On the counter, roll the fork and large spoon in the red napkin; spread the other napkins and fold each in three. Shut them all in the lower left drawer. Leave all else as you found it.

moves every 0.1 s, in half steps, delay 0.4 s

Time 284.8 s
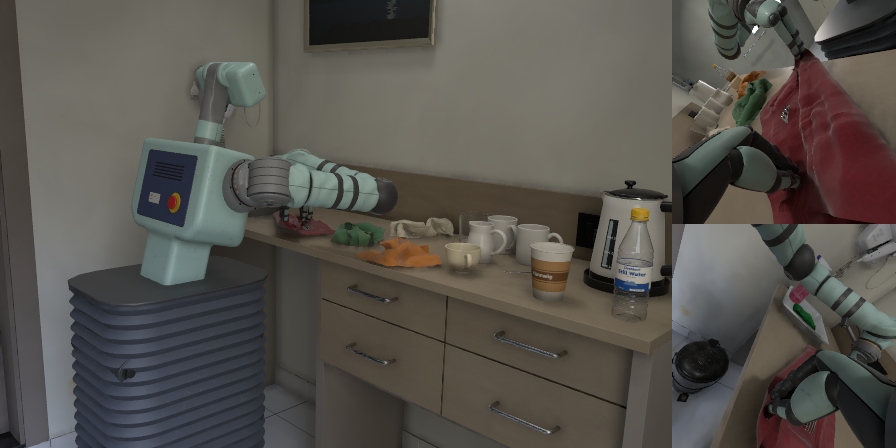C511 R464588719499600502463497593000t512532604i518540605m504539606e529559650 L477598771500600500448500585000t513467606i518457606m505460606e399564772

L489470499500490500500
L486472499500488500500
L486472499500488500500t501498500i499501500m499497501
L484472500500486500500
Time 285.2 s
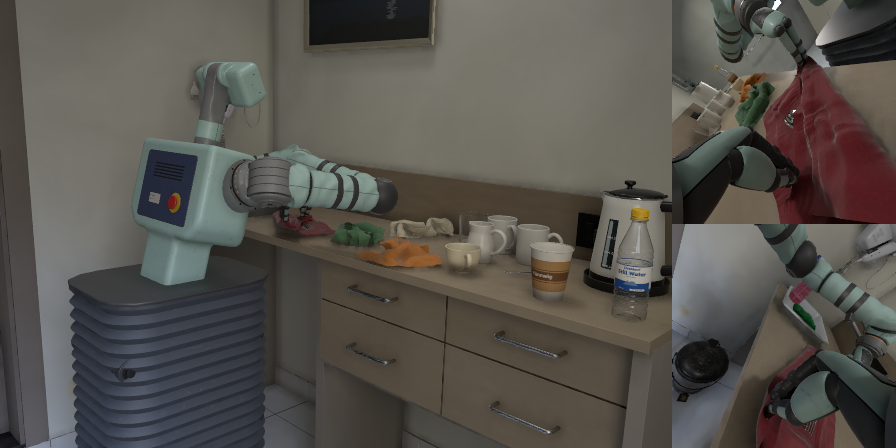C511 R464588719499600502463497593000t512532604i518540605m504539606e529559650 L476593771500600500447500585000t512462604i518460605m505462604e398563772

L486472499500486500500t501499500i499501500
L487478498500490500500t500499499i500502500m499497501
L490484498500492500500t500500499
L496490498i500501500
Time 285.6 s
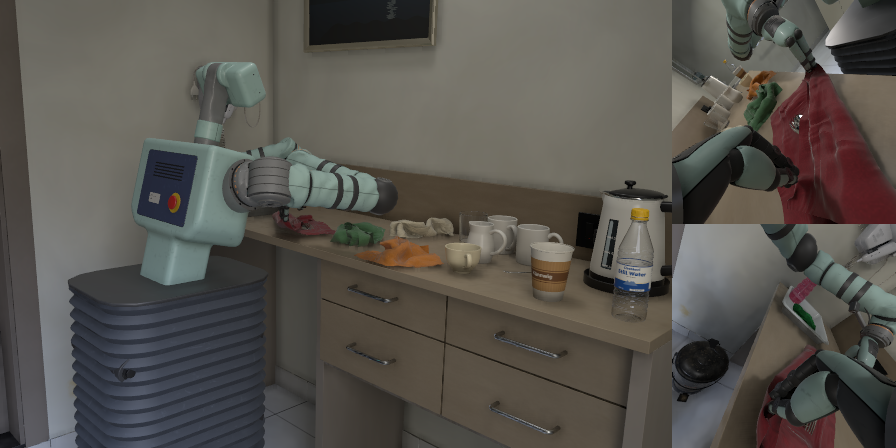C511 R464588719499600502463497593000t512532604i518540605m504539606e529559650 L473587771500600500438499579000t512463605i518457606m504461605e392559774

L499494498t500499499i500502499
Lt500498499i500503499
Li500503499m500499500
hold
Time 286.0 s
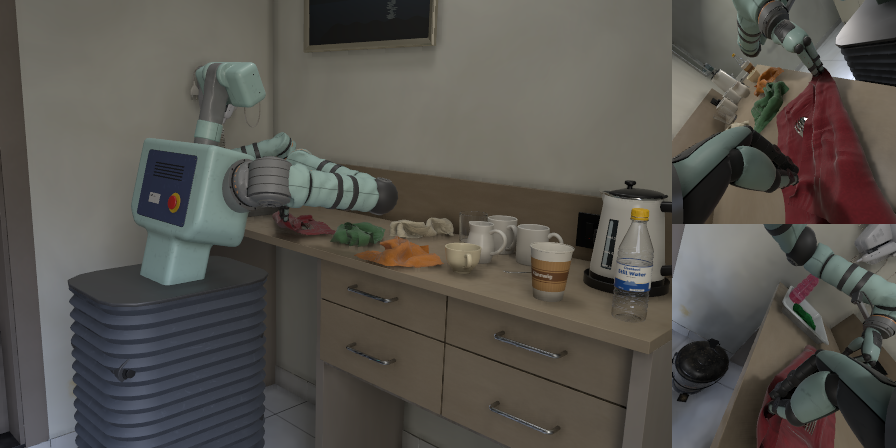C511 R464588719499600502463497593000t512532604i518540605m504539606e529559650 L471584771500600500434499575000t512463605i518456606m503460605e389557774

Lt500498499
hold
Lt500497499
hold
Lm500501500
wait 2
Lm501500500
Lt500498499i501500500
Li501500500
Li500500499
Lt500497499m499500500
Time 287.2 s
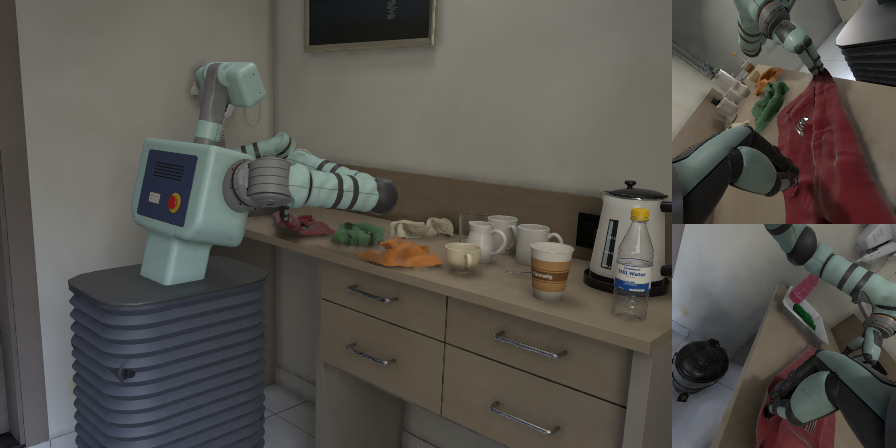C511 R464588719499600502463497593000t512532604i518540605m504539606e529559650 L471584772500600500434499575000t512465604i518458605m503460605e389557775

hold
hold
Lt500497499
Li500499500
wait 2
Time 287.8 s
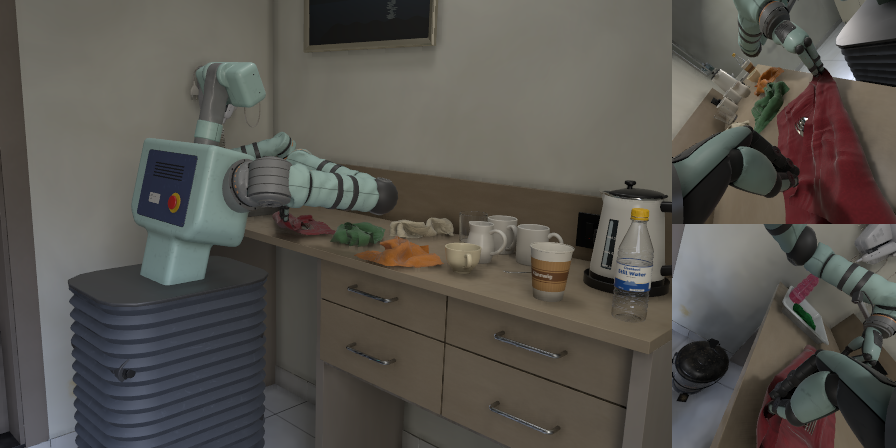C511 R464588719499600502463497593000t512532604i518540605m504539606e529559650 L471584772500600500434499575000t512465604i518459605m503459605e389557775

hold
hold
hold
Lt500498499
hold
Li501499500
Lt500497499
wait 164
L499496498500498500500t499501499i501496501m500497500
L499496498501494502500t499512501i502486503m499486502
L499496498500490503500t499525500i502471503m500474502
L497494500501486504500t500527500i501472501m501475500
L496494501502480506500i499478500m501484499
L496494501502474506500t501510500i498488498m501491499
L495494504502470509500t501503500i498495498
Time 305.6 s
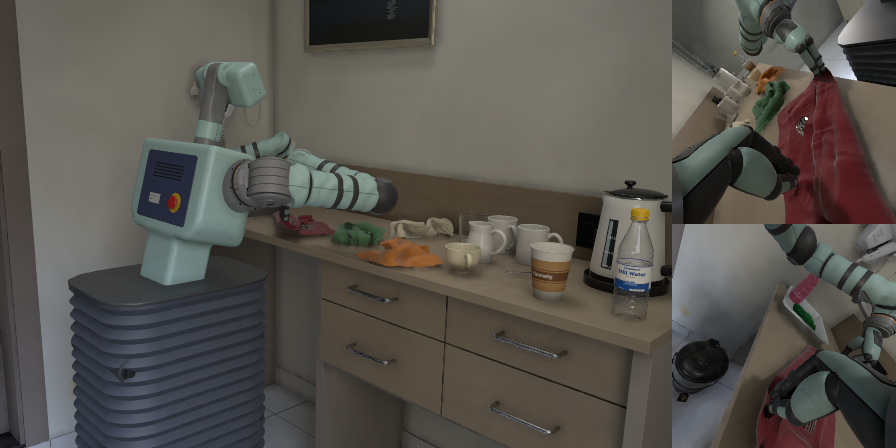C511 R464588719499600502463497593000t512532604i518540605m504539606e529559650 L471584772499600501432499574000t511467604i519457606m503456605e389557775

L495494504502466509500
L495494504502466509500t501499500i499501499
L494492505504466510500
L495492504504466510500
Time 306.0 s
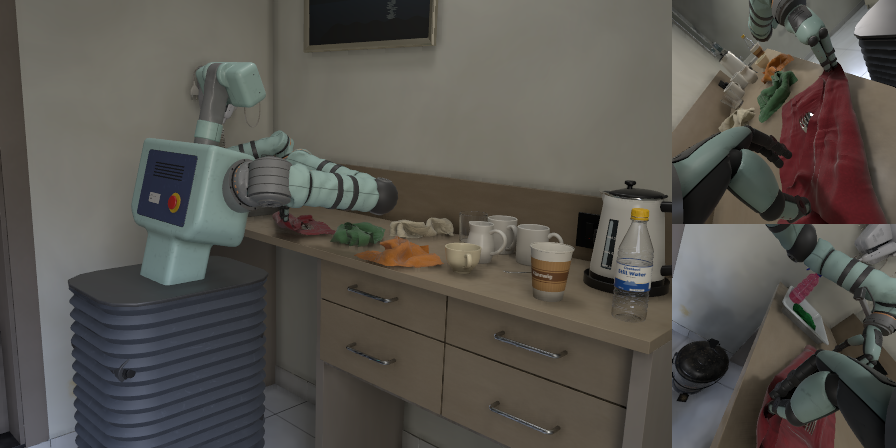C511 R464588719499600502463497593000t512532604i518540605m504539606e529559650 L470583773494600501420494560051t511493604i519429607m503431606e386555775

L495492504502466509500t501499500i500501499
L494494505502466509500
L494494505505466509500
L495494504504466510500
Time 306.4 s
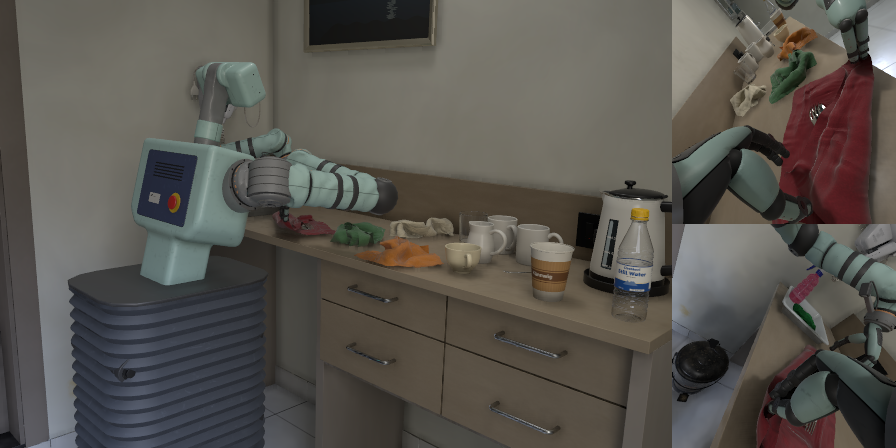C511 R464588719499600502463497593000t512532604i518540605m504539606e529559650 L468582774486599500408487537051t512493604i518429606m504430606e383551775

L495492504502466509500
L495492504504466510500
L494494505504466510500
L494494505502466509500
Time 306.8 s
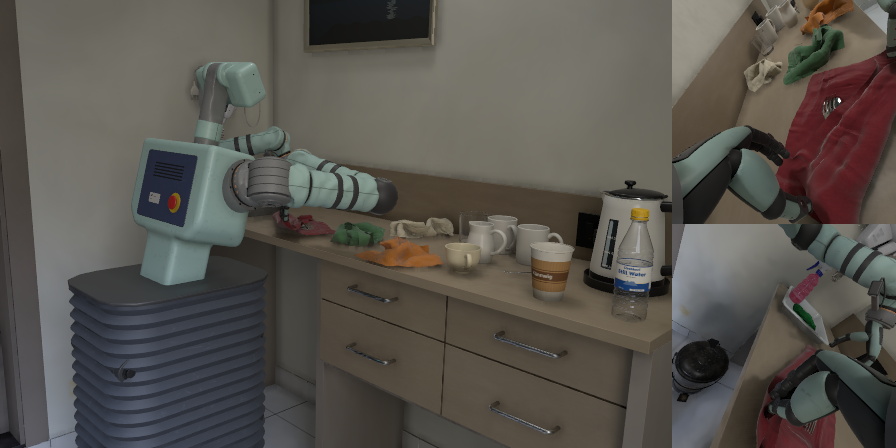C511 R464588719499600502463497593000t512532604i518540605m504539606e529559650 L467582776480598498403481514050t513492604i518430605m504430606e382548776

L494494505502466509500
L495496504501466510500
L497500505497466508500
L497502508495466507500
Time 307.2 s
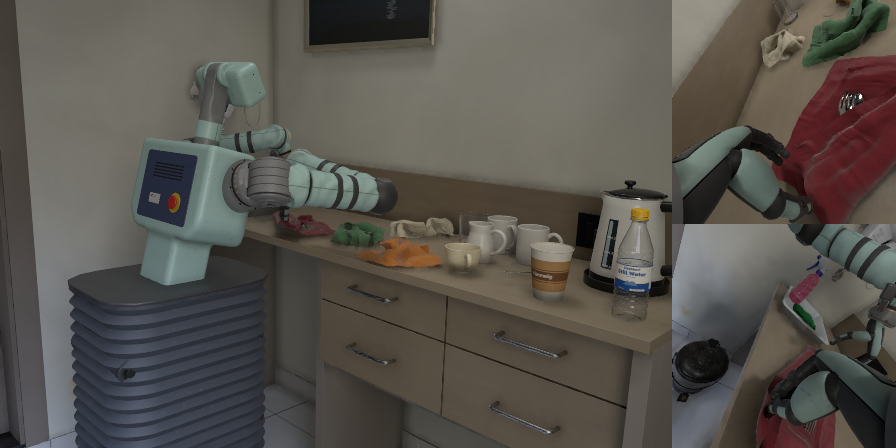C511 R464588719499600502463497593000t512532604i518540605m504539606e529559650 L466581778473596493405472485050t513492604i518430605m504430606e383543775

L495502507494466505500
L495504507492466507500
L495504507492466507500
L495504507492466507500
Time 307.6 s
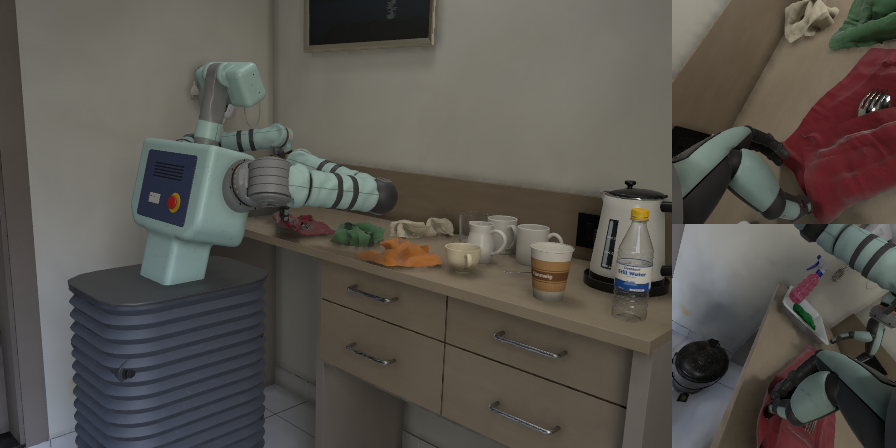C511 R464588719499600502463497593000t512532604i518540605m504539606e529559650 L465581779470594486413467464050t513492604i518430605m504430606e384541775

L495504507492466507500
L497504508494466505500
L494504508495466507500
L494502508494466508500
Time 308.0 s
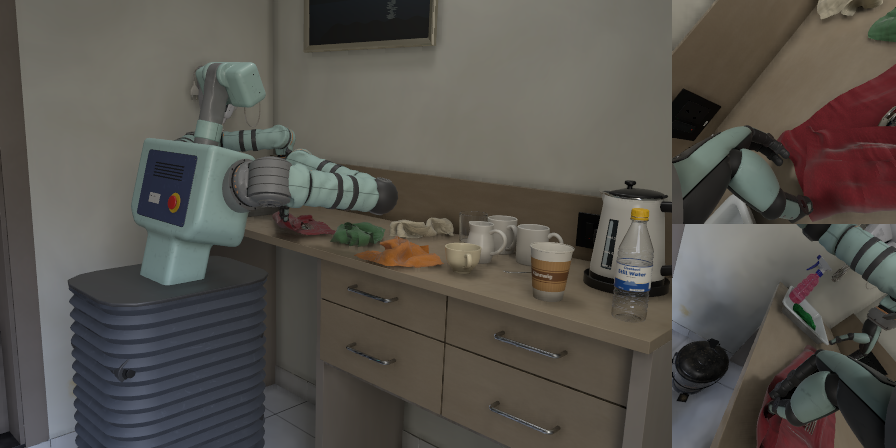C511 R464588719499600502463497593000t512532604i518540605m504539606e529559650 L464583781471591471429459442050t513492604i518430605m504430606e386539775

L495502507492466507500
L495504507494466505500
L494504505494466505500
L494504505494468505500
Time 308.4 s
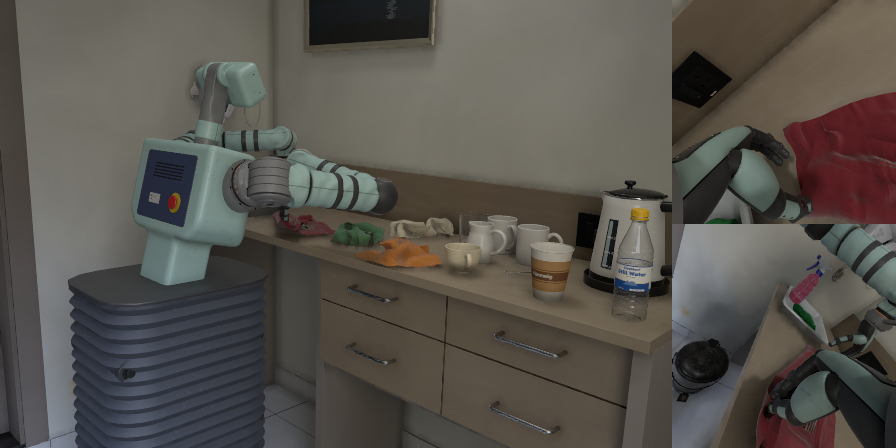C511 R464588719499600502463497593000t512532604i518540605m504539606e529559650 L463584783476588459449452428050t513492604i518430605m504430606e387537775

L495502504494472505500
L495500504495478504500
L496500501497484503500
L497500500497490503500
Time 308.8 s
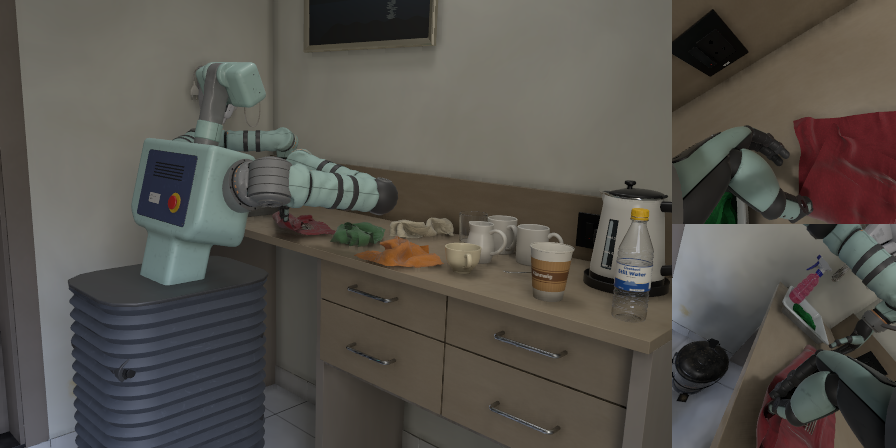C511 R464588719499600502463497593000t512532604i518540605m504539606e529559650 L463586784483585449469447421050t513492604i518430605m504430606e388536775

L499498498498494501500
L500500494
L499504490
L497510484
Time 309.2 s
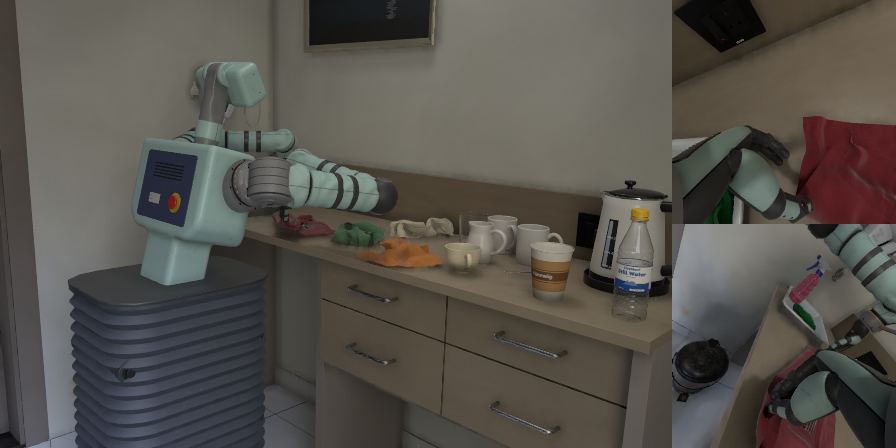C511 R464588719499600502463497593000t512532604i518540605m504539606e529559650 L462587785490582444485443419050t513492604i518430605m504430606e388536775

L496512480
L497514479
L497514479
L497512479
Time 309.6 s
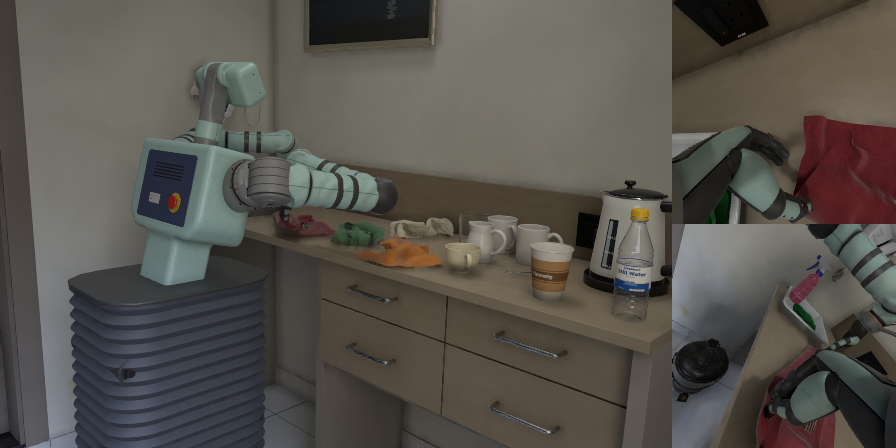C511 R464588719499600502463497593000t512532604i518540605m504539606e529559650 L462588785491582443487442419050t513492604i518430605m504430606e388536775

L497506476
L499500474
L499496472
L501494470
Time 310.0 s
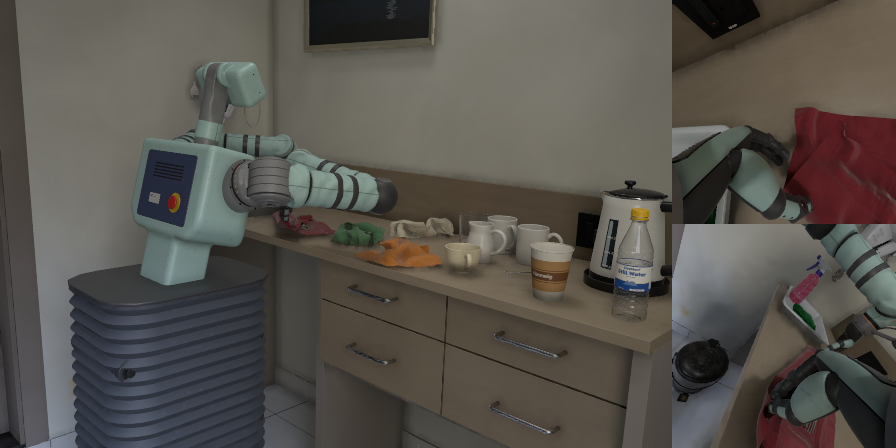C511 R464588719499600502463497593000t512532604i518540605m504539606e529559650 L461592781491582443487442419050t513492604i518430605m504430606e387537775

L501494473
L500496479
L500496484
L499496490
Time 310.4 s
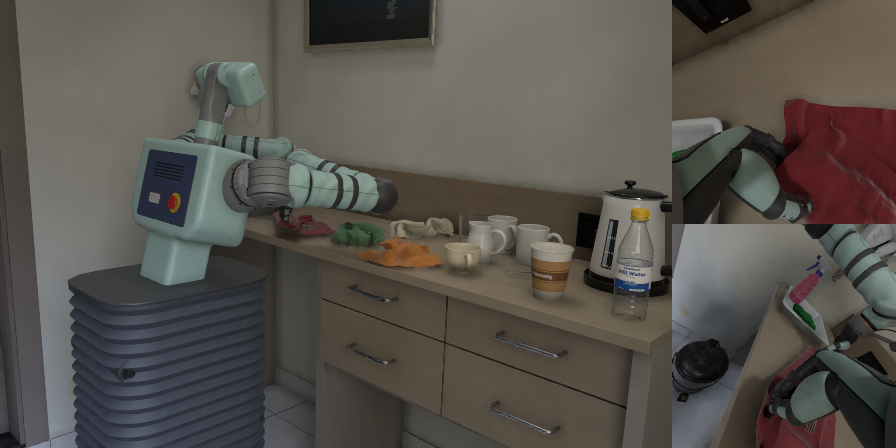C511 R464588719499600502463497593000t512532604i518540605m504539606e529559650 L461593775491582443487442419050t513492604i518430605m504430606e386537775

hold
hold
L500496497498500501500
L500494497494500502500
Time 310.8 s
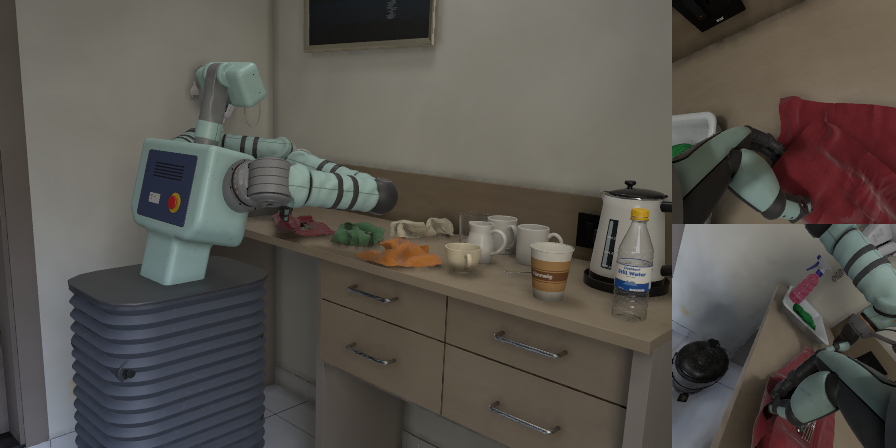C511 R464588719499600502463497593000t512532604i518540605m504539606e529559650 L461593771491582443487442419050t513492604i518430605m504430606e386536775

L500492494489500502500
L502490493483498502500
L502490493481498503500i499500500
L503488495481500503500
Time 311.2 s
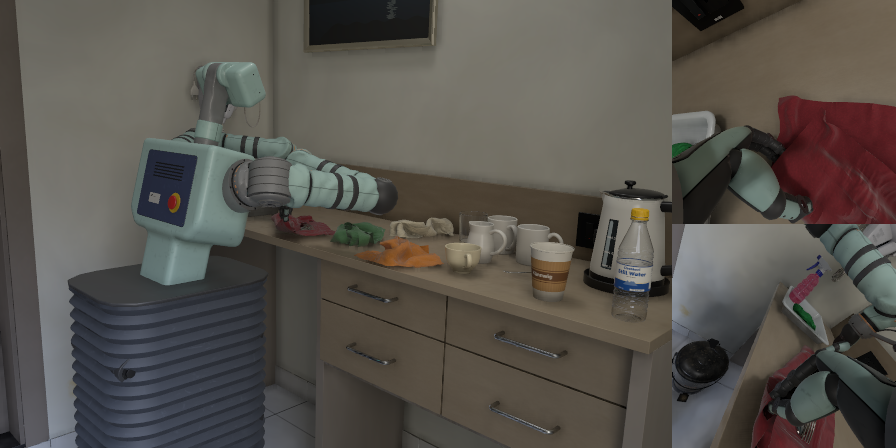C511 R464588719499600502463497593000t512532604i518540605m504539606e529559650 L461592771490580441488440421050t513492604i518430605m504430606e387536775

L505484493483500502500
L506482492487500500500
L509482492490500501500
L511484491491500502500
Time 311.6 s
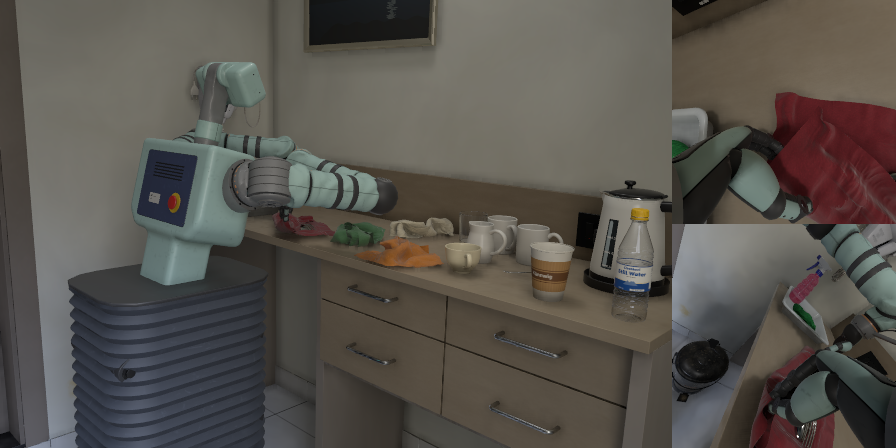C511 R464588719499600502463497593000t512532604i518540605m504539606e529559650 L462590770490571431490430430050t513492604i517429605m504430606e389537775

L513486491i501500501
L518488493
L518490493500500500500i500501500
L518492493
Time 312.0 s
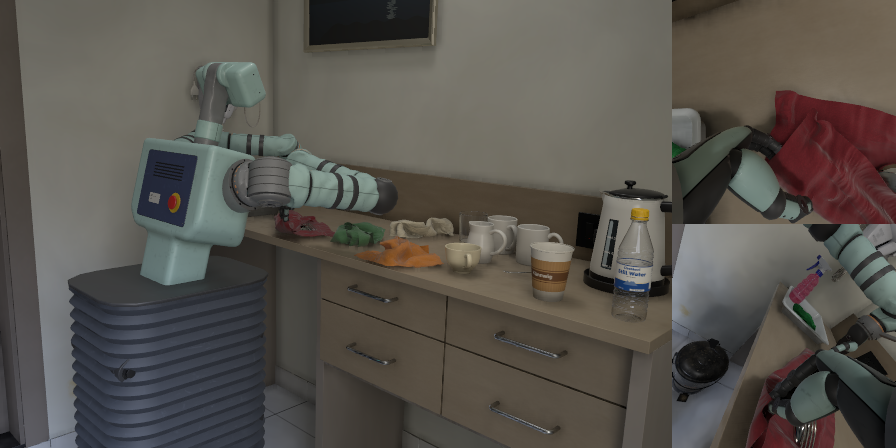C511 R464588719499600502463497593000t512532604i518540605m504539606e529559650 L463588768489565425490424436050t513492604i517429605m504430606e391537775

L516492494
L516490494
L510492494
L506494495
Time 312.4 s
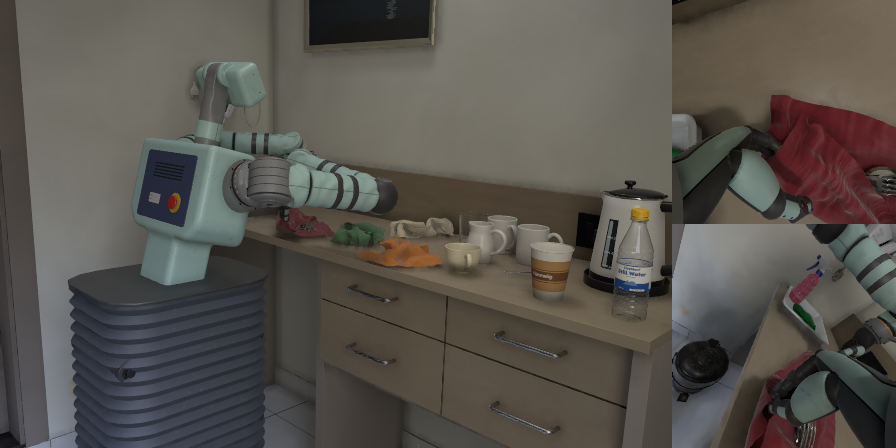C511 R464588719499600502463497593000t512532604i518540605m504539606e529559650 L467586767488564424491423437050t513492604i518430606m504429606e395536774

L503496497
hold
hold
hold
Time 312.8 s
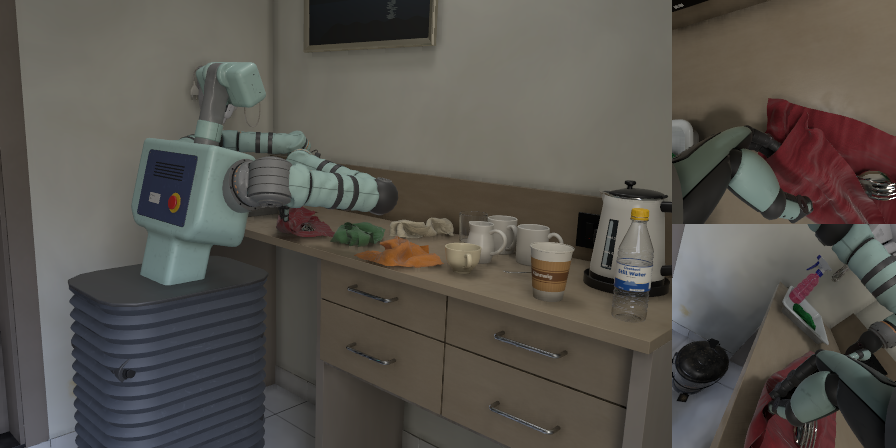C511 R464588719499600502463497593000t512532604i518540605m504539606e529559650 L470585766488564424491423437050t513492604i517430605m504429606e398536773

hold
hold
Lt500494500i500505500m500505499
hold
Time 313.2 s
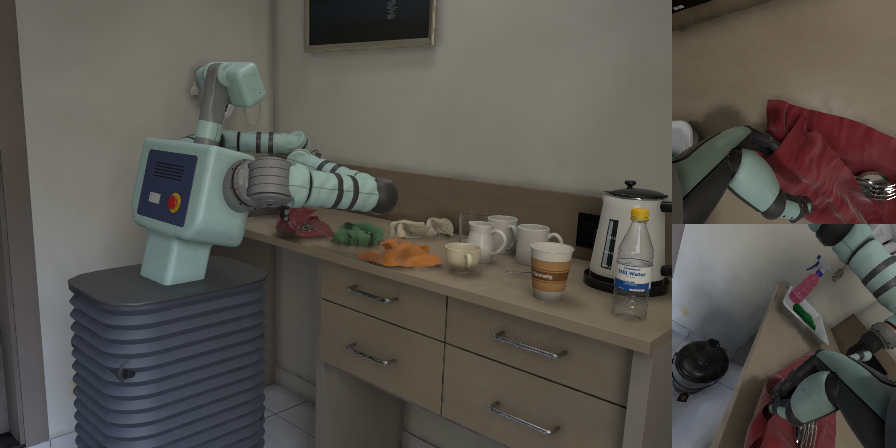C511 R464588719499600502463497593000t512532604i518540605m504539606e529559650 L471585767489564424491423437050t513492604i517430605m504429606e399536773

Li500505500m500505500
Lt500495500i500505500m500505500
Li500505500m500505500
Lt500496500i500505500m500505500
Lt500497500i500505500m500505500
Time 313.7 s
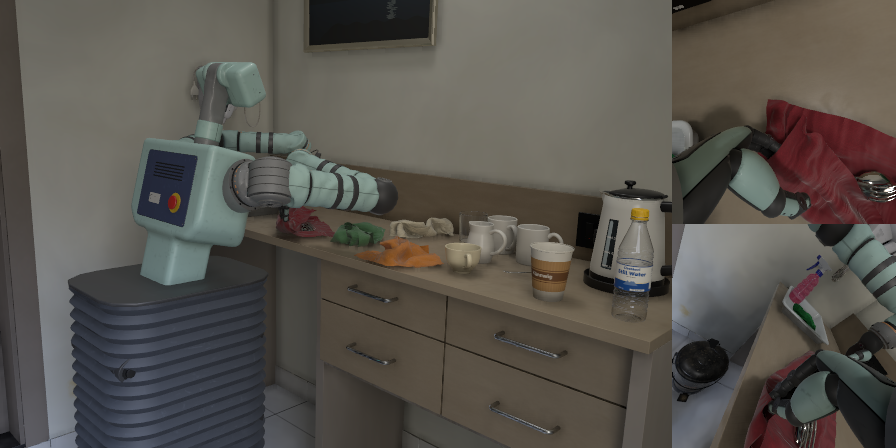C511 R464588719499600502463497593000t512532604i518540605m504539606e529559650 L471585767489564424491423437041t513488604i517434605m504433605e398536773

Lt500496500i500505500m500505500
Li500505500m500505500
Lt500496500i500505500m500505500
Lt500496500i500505500m500505500
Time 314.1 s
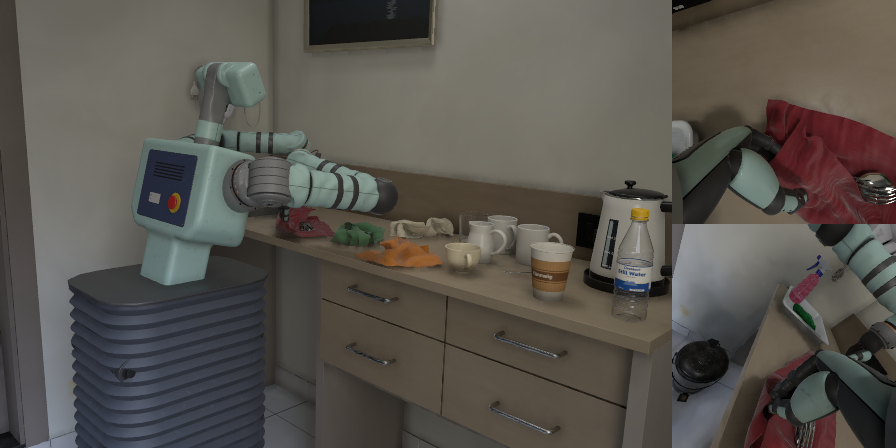C511 R464588719499600502463497593000t512532604i518540605m504539606e529559650 L471585767489564424491423437031t513483604i517440605m504439605e398536773

Li500505500m500505500
Lt499496500i500505500m500505500
Lt499496500i500505500m500505500
Lt500496500i500505500m500506500
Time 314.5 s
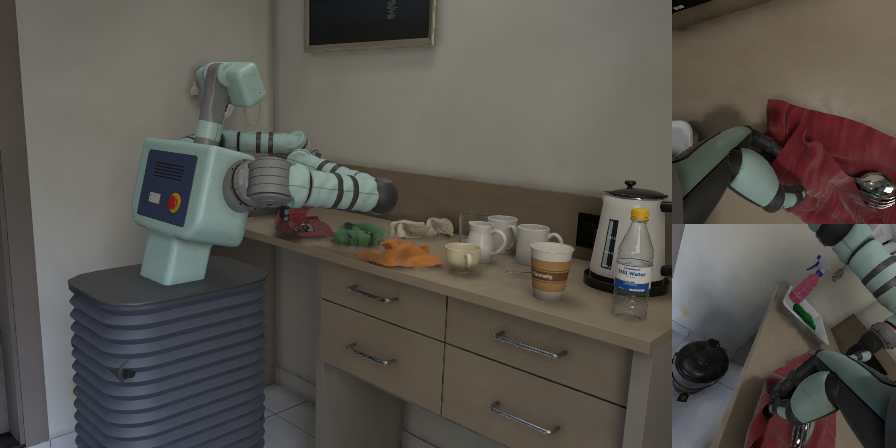C511 R464588719499600502463497593000t512532604i518540605m504539606e529559650 L471585767489564424491423437023t513480604i517445605m504444605e398536773

Lt500496500i500506500m500506500
Lt500496500i500506500m500506500
Lt500496500i500506499m500506499
Lt500496500i500507498m500506499
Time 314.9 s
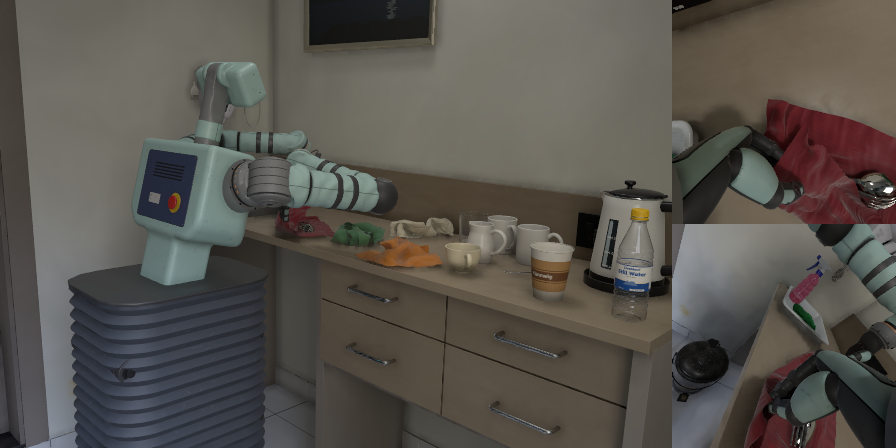C511 R464588719499600502463497593000t512532604i518540605m504539606e529559650 L471585767489564424491423437013t513475604i517451606m504449606e398536773

Lt500496500m500506499
Lt500495500m500501500
Lt500494499m500500499
Li500501499m500503498
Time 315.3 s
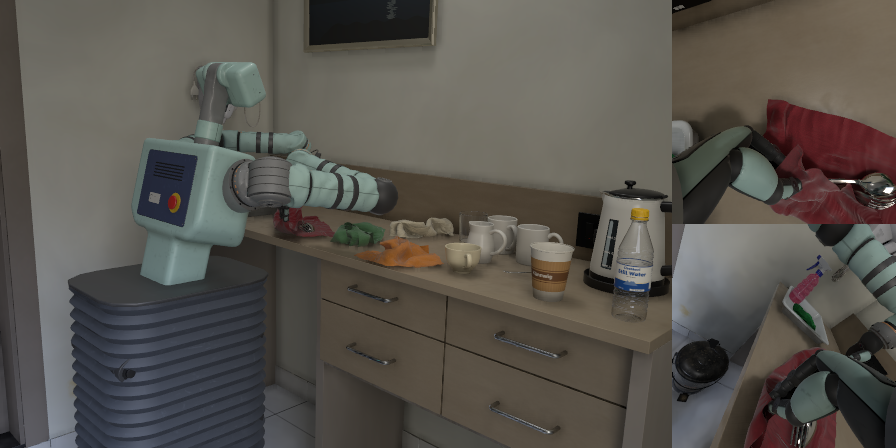C511 R464588719499600502463497593000t512532604i518540605m504539606e529559650 L471585767489564424491423437001t513471604i517458605m504457605e398536773

Lt501484494i499509497m500508497
Lt503475489i498515493m501511495
Lt503472486i498518491m501512494
hold
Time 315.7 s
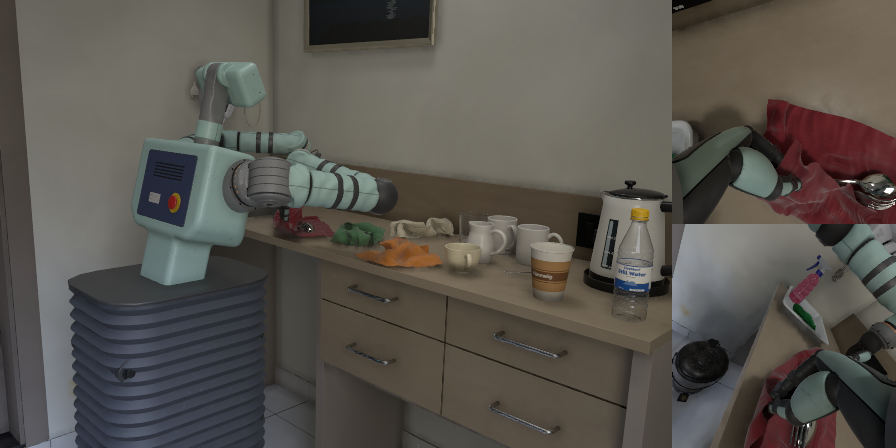C511 R464588719499600502463497593000t512532604i518540605m504539606e529559650 L471585767489564424491423437000t513470605i518459605m503456606e398536773

Lt502474487
hold
hold
hold
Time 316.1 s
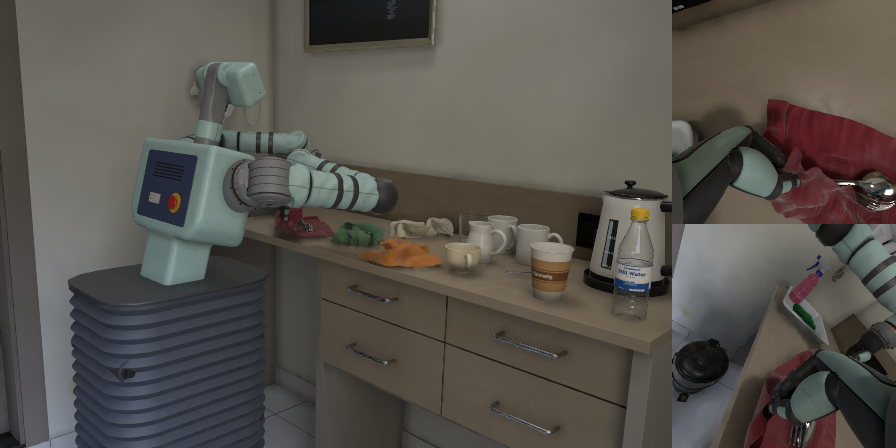C511 R464588719499600502463497593000t512532604i518540605m504539606e529559650 L471585767489564424491423437000t514467604i518460605m505458606e398536773

hold
hold
hold
L497496497500502500500
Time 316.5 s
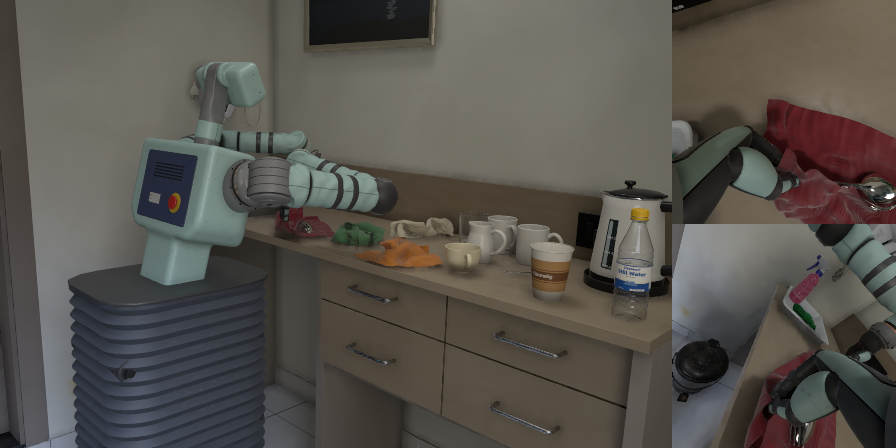C511 R464588719499600502463497593000t512532604i518540605m504539606e529559650 L471585767489564424491423437000t513467604i517461605m504458606e398536773

L497496497502506499500
L497494497504508499500
L495492497506512498500
R499496496 L493490495507518496500
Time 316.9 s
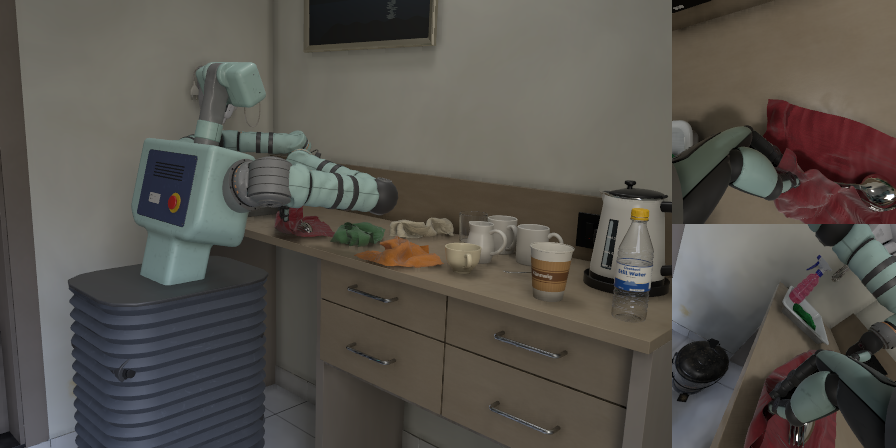C511 R464588719499600502463497593000t512532604i518540605m504539606e529559650 L471585767489564424491423437000t513467604i517460605m504458606e398536773

L493490495509520498500m500511494
R499496496 L490488495510524496500
R499496496 L490488495512528495500
R499496496 L489488496513530497500
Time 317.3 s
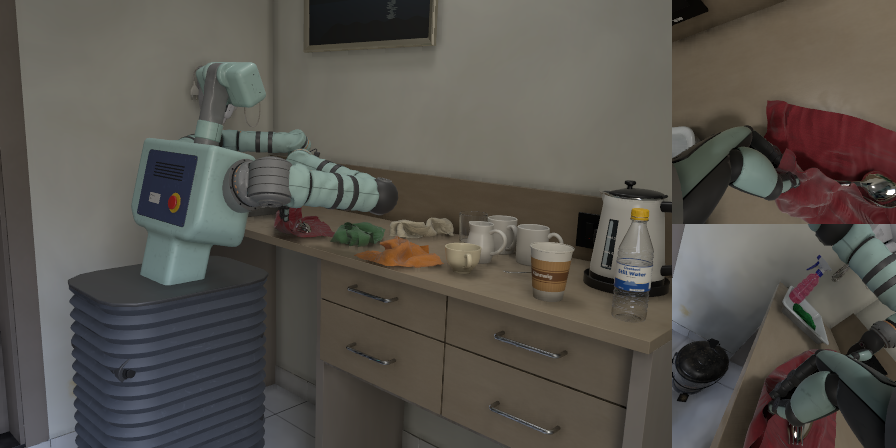C511 R464588719499600502463497593000t512532604i518540605m504539606e529559650 L469584766482567428482426435000t513467604i517461605m504458606e398535773

R499496496 L488486495512530495500
R498496494 L488488495512530495500
R498496494 L486490493512528495500
R499496493 L483490493512528492500
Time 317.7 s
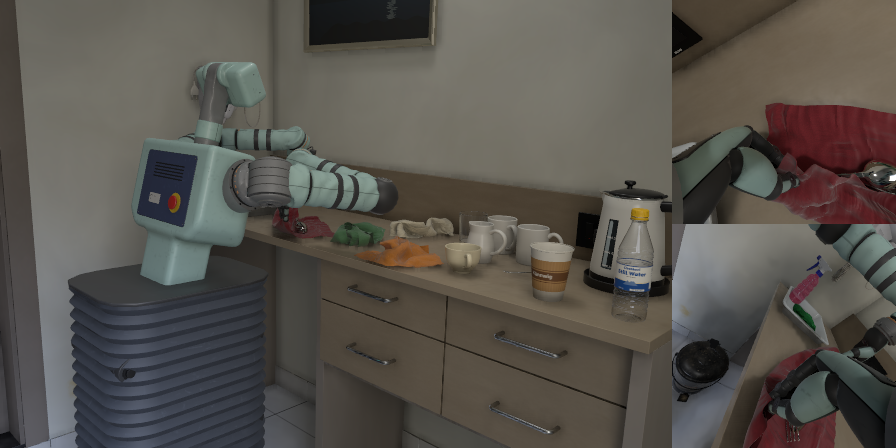C511 R464588719499600502463497593000t512532604i518540605m504539606e529559650 L467582766471573439467432434000t513467604i517461605m502459606e397534773

R498496491 L481492493509528489500
R496498493 L478492493508528488500t503477490i498514493m502510494
R496498493 L477494491509530489500t502482493i499511495m502508495
R496498490 L477496491509528489500
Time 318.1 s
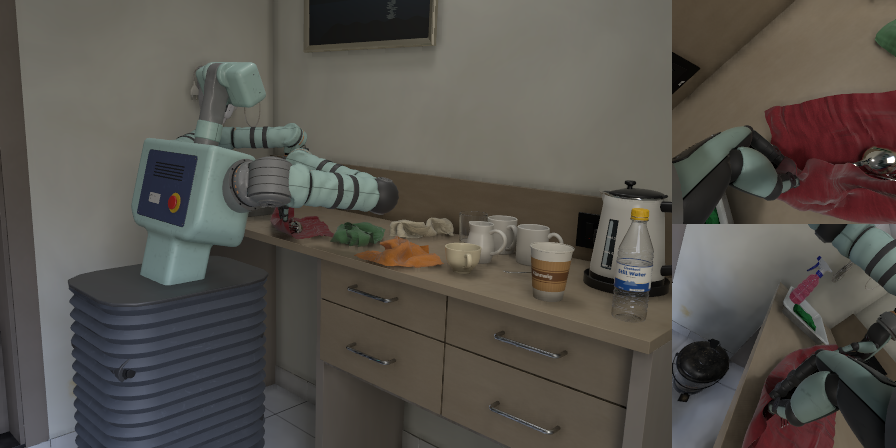C511 R464587718498600502463497593000t512532604i518540605m504539606e530558649 L464581766463580453449440438000t513467604i517461604m502459606e393534774

R496498490 L478494493508528488500t502481492m501509495
R495498491 L479492491508528488500
R495498491 L477494491509528489500
R496498490 L477494491509528489500
